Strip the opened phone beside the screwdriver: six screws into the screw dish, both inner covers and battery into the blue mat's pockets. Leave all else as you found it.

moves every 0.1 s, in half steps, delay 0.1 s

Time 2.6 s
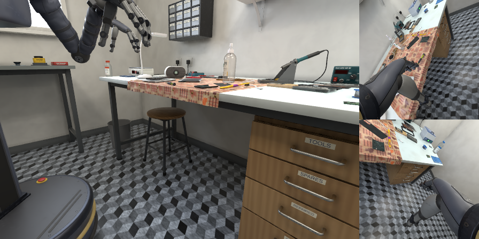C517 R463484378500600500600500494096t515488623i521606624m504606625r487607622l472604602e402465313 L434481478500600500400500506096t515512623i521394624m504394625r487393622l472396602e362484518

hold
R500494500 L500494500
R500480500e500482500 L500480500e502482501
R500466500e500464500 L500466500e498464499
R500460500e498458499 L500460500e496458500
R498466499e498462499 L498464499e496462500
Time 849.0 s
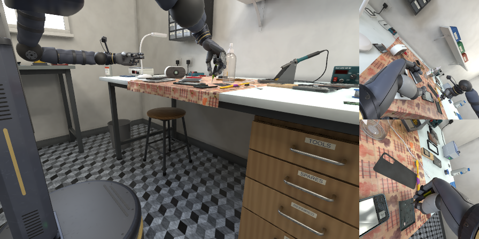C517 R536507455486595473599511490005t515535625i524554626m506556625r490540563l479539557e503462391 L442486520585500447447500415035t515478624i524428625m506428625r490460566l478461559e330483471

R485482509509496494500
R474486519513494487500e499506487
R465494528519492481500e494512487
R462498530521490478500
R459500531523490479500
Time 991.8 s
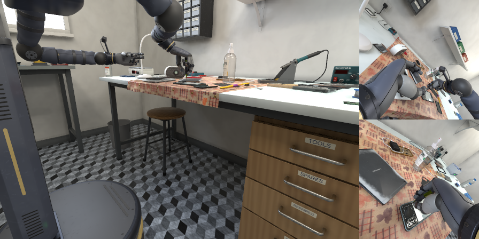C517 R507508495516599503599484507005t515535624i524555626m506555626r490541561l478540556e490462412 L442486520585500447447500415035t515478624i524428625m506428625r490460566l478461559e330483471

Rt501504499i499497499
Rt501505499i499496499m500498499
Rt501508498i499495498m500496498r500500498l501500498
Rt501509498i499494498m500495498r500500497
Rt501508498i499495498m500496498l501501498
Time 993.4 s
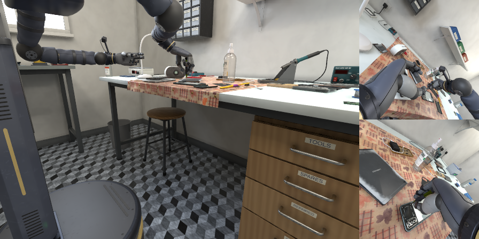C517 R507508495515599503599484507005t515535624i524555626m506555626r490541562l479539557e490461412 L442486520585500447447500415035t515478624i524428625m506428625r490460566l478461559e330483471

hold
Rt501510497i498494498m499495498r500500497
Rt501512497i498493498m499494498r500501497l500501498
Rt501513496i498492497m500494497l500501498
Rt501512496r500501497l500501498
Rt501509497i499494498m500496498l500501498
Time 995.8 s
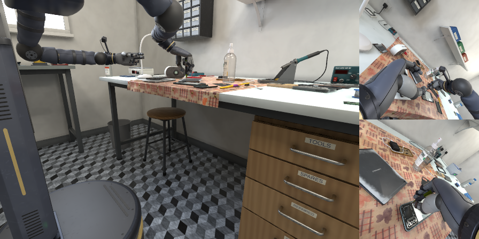C517 R507508495516599503599484507004t515536625i524555626m506555626r490542559l478541553e490462412 L442486520585500447447500415035t515478624i524428625m506428625r490460566l478461559e330483471

Ri499498499r500500502l500499502
Rr500500502l500500502
Rt501505499i499497499m500498499
Rt501508498i499495499m500496499l501500500
Rt501511497i498493498m499495498r500500497l500501498
Rt501509497i498494498
Rt501507498i499496499m500497499l500501498
Rt501505499m500498499r500501498l500500498
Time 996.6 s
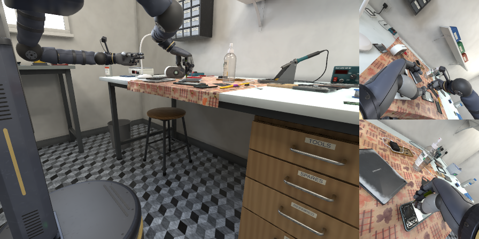C517 R507508495516599503599484507003t515536624i524555626m506555625r490541559l478541554e490462412 L442486520585500447447500415035t515478624i524428625m506428625r490460566l478461559e330483471

Rt501504499i499497499r500501500l501500500
Rt500503499m500499499r500500501
Rr500499503l501499502
Rt500502499i499498499l500499502
R501510498t501504499i499497499r500499503l500499502
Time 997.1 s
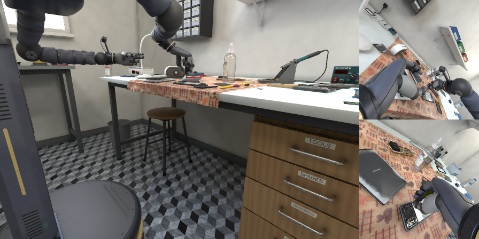C517 R507508495516599503599484507005t515536624i524555626m506555625r490541560l479540554e490462412 L442486520585500447447500415035t515478624i524428625m506428625r490460566l478461559e330483471

R499516497t501506498i499496498m500497499r500500501
R499516497499500502500t501509497i499495498m500496499r499501499l500500499
Rt501511497i499493498m500495499r500500497l500501498
Rt501513496i498492497m500494497r500500497l501501498
Rm500494497r500501497l501501498
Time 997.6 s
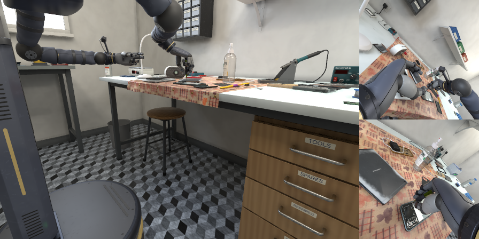C517 R507508495516599503599484507003t515537624i525554626m506555625r490541560l478540554e490462412 L442486519585500447447500415035t515478624i524428625m506428625r490460566l478461559e330483471

R499516497t501510497i498494498m500496498r500501497l500501498
Rt501509498i498495499
Rt501508498m500497499r500501498l500501498
Rt501507498i499495498
Rt501505498i499496498m500498499r499501500l501500500
R502516497t501504499r499500502l500499502
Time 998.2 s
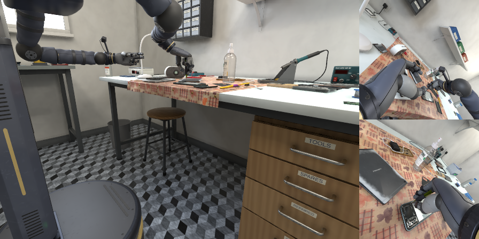C517 R507508495516599504598484507003t515537624i524555626m506555625r490543556l478542551e490462412 L442486519585500447447500415035t515478624i524428625m506428625r490460566l478461559e330483471

Rt500503499i499497499m500499500r500499503l500499503
Rt500505499i499496499m500497500r500499503
Rt501507498i499495498m500497499r500500501
Rl501500499
Rt501505499i499496499m500498499l501500499
Rl501499500
Rt501510497i498494498m500495498
Rt502517494i497490496m500492496
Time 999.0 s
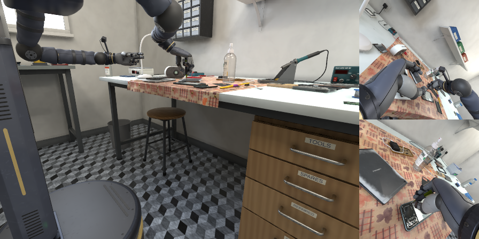C517 R507508495516599504599484507002t515537624i524554626m506555625r490542559l479540554e490462412 L442486519585500447447500415035t515478624i524428625m506428625r490460566l478461559e330483471

Rt502519493m500491496r500500498l500501499
Ri497489496m499491496r500501498l500501498
R501516498499498502500r500501498
R501518498499494502500r500501498
R500518496499490502500i497490496l500501499
R500518496499486502500
R500518496497484501500
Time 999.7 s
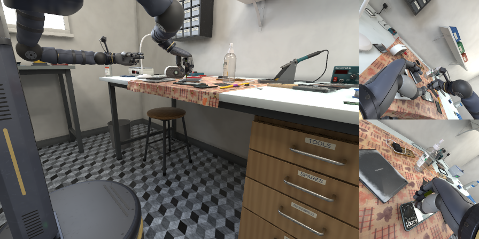C517 R507508495515599505598484512002t515537624i524554626m505554625r490543556l478542551e491462411 L441486519585500447447500415035t515478624i524428625m506428625r490460566l478461559e330483471

R500518496497480501500e517500480
R500518496499478502500
R502518497499474502500
R502518497498472503500
R500516496498472503500
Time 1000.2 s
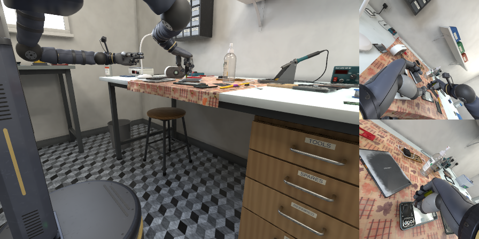C517 R507508495515599508593484533001t517537624i524555626m505553625r490543556l478542551e496462405 L442486519585500447447500415035t515478624i524428625m506428625r490460566l478461559e330483471

R500518496499470502500t499518493i497488495m500494497
R499518497499470502500
R500516496497470501500
R500516496497470501500t499518493i497489495m501493496e523488472
R502516497499470502500
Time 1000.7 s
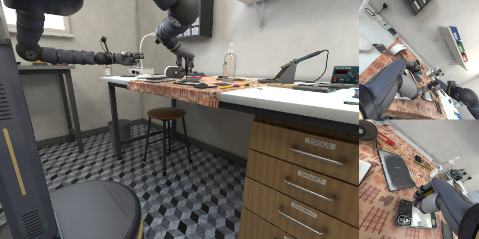C517 R507508494512599511581484557001t518538624i524555626m505552624r490543556l478542551e502460397 L442486519585500447447500415035t515478624i524428625m506428625r490460566l478461559e330483471

R500516496499470502500
R499516497499468502500
R498516499499468502500
R498516499498470503500
R497516498498470503500i497487495m499496497
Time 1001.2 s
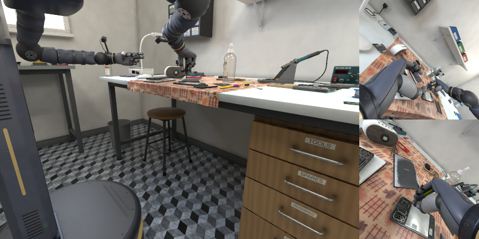C517 R507508494509599514561484577000t521538624i524556626m506551624r490543556l478542551e507457390 L442486519585500447447500415035t515478624i524428625m506428625r490460566l478461559e330483471

R498516496499470502500
R498516496499472502500
R499516497498476503500t494516494m500497499
R501516498498478503500
R499516497499480502500t496515494i497488496m500496498e510484495
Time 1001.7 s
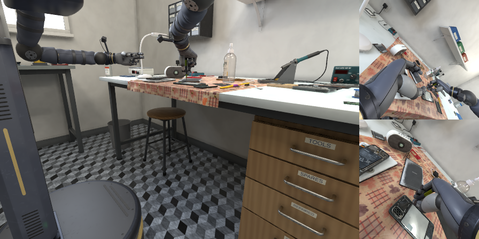C517 R507508494505599515540484590000t521540624i524556626m505550623r490543556l478542551e511453386 L442486519585500447447500415035t515478624i524428625m506428625r490460566l478461559e330483471

R499516497499482502500
R499516497499486502500
R499516497499490502500
R499516497497494501500
hold
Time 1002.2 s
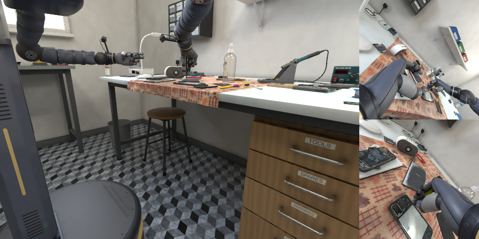C517 R507508494503599516528484595000t522540624i524556626m505548623r490543556l478542551e514449385 L442486519585500447447500415035t515478624i524428625m506428625r490460566l478461559e330483471

hold
R499516497499490502500
R499516497499482502500t495516493i497487494
R499516497497480501500
R499516497496478502500i497487495
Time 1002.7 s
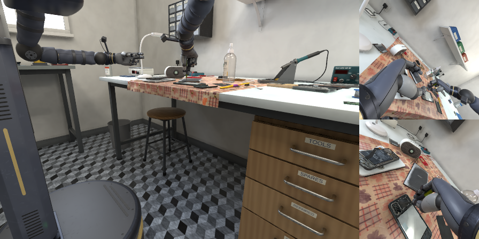C517 R507508494502599517520483597000t522541623i524556626m505548623r490543556l478542551e515447385 L442486519585500447447500415035t515478624i524428625m506428625r490460566l478461559e330483471

R499516497496478502500
R500516496497480501500
R500516496499480502500
R500516496499480502500
R499516497497488501500
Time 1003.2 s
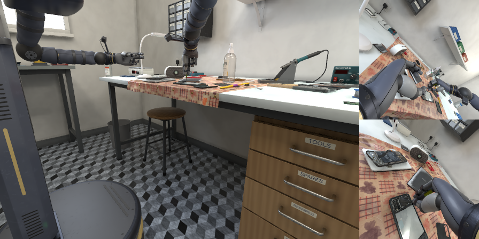C517 R508508493499599516501484599000t522541623i524556626m505548623r490543556l478542551e517440386 L442486519585500447447500415035t515478624i524428625m506428625r490460566l478461559e330483471

hold
R498516496497498501500
Rt493515494
hold
hold
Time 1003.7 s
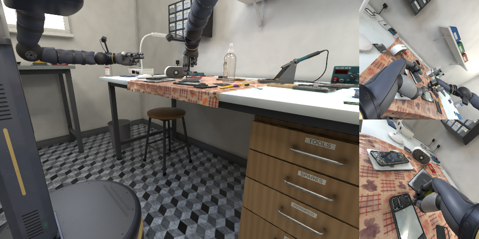C517 R508508493498599516497484599000t522541623i524556626m505548623r490543556l478542551e518438387 L442486519585500447447500415035t515478624i524428625m506428625r490460566l478461559e330483471

hold
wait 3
R499516497496488502500
R500516496496476502500
R502516497497472501500
R501516498498472499500e492516509
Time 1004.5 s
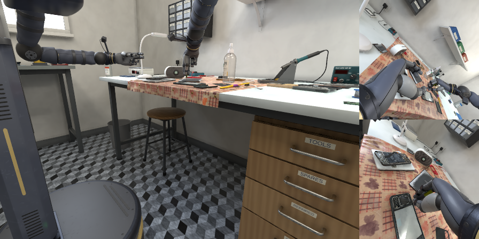C517 R508508493496599516489484598000t522541623i524556626m505549623r490543556l478542551e518436388 L442486520585500447447500415035t515478624i524428625m506428625r490460566l478461559e330483471

R501516498497470501500e487526509
R502516497497470501500e486530510
R501516498497472501500e486526515
R499516497497472501500e485524519
R499516497497470501500e483520522
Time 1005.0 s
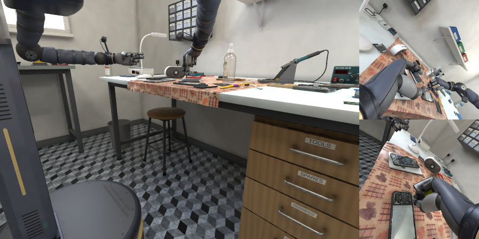C517 R508508493493599514463484592000t522541624i525556626m505549623r490543556l478542551e515441391 L442486519585500447447500415035t515478624i524428625m506428625r490460566l478461559e330483471

R499516497499472502500e484516525
R499516497500482500500
R499516497498494499500
hold
hold
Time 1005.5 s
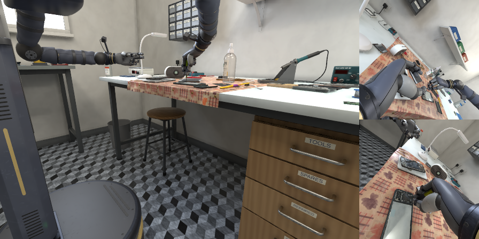C517 R508508493490599513447484583000t521541624i525555626m505549623r490543556l478542551e513443395 L442486519585500447447500415035t515478624i524428625m506428625r490460566l478461559e330483471

hold
Rt496516493
hold
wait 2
Rt496514494i497489496m500497498
Rt495505497i498496497m501504500r500498502l500499501
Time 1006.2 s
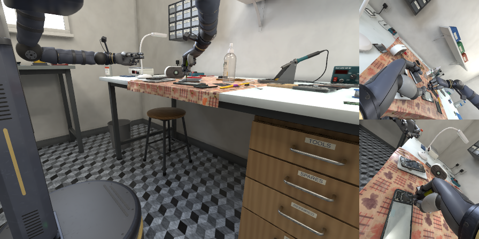C517 R508508493490599513447484583000t521541623i525556626m505549623r490543556l478542551e513443395 L442486519585500447447500415035t515478624i524428625m506428625r490460566l478461559e330483471

Rt494493500i499506499m501512502r500499504l501499504
Rt494487501i500510499m501516502r500498506l501498505
Rt494487502i499509500m501516503
Rt498491501i499506500m501513502r500500502
Rt499497500i499502500m501503501r500500502l500500502
